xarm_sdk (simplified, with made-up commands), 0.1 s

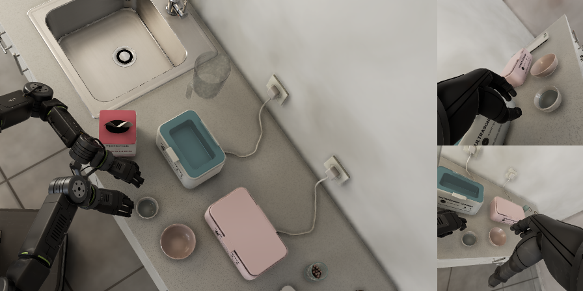R 469 17 324, 0 0 -100, 100 0 0, 81, tips 13 -10 103, 18 89 104, 3 90 105, -11 90 102, -24 88 86. L 524 133 123, 40 -10 -91, -85 34 -41, 20, tips 13 -23 105, 20 -56 105, 5 -56 105, -8 -34 55, -18 -33 50. Camera 532 -325 1793, 15 33 -93, 99 -1 16
right.set_servo_cartesian([468.6, 17.4, 324.0, -179.9, 0.1, 90.0])
right.set_gripper_position(850)
right.move_thumb(12.5, -10.3, 103.3)
right.move_index(17.8, 89.0, 104.3)
right.move_middle(3.3, 89.6, 105.3)
right.move_ring(-10.6, 89.9, 102.2)
right.move_little(-23.7, 87.8, 85.8)
left.set_servo_cartesian([524.0, 133.2, 123.0, -155.9, 2.6, -110.4])
left.set_gripper_position(212)
left.move_thumb(12.8, -23.0, 104.6)
left.move_index(19.6, -56.1, 105.2)
left.move_middle(5.2, -55.5, 105.4)
left.move_ring(-8.4, -33.7, 55.3)
left.move_little(-18.1, -32.5, 50.4)

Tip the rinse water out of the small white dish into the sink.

right.set_servo_cartesian([468.4, 17.1, 324.0, -180.0, 0.1, 90.0])
left.set_servo_cartesian([521.3, 93.3, 91.4, -158.9, 0.3, -103.5])
left.set_gripper_position(214)
left.move_thumb(12.7, -22.9, 104.7)
left.move_index(19.7, -55.5, 105.3)
left.move_middle(5.2, -55.7, 105.5)
left.move_ring(-8.5, -34.5, 55.6)
left.move_little(-17.9, -32.6, 50.5)
